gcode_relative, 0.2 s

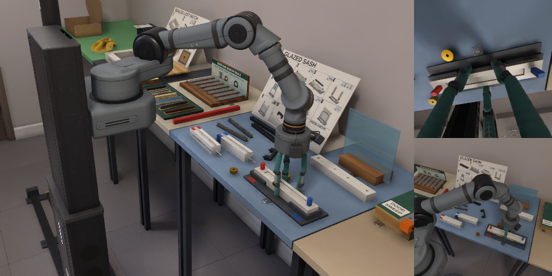R 473 -301 27, 0 1 -100, 50 -86 -1, 57. Base. Camera -295 -1159 769, 44 77 -45, 87 -49 1

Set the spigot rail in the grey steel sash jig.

G91 G1 X0.3 Y0.8 Z0.0 A-0.1 B0.4 C0.0 S71.9
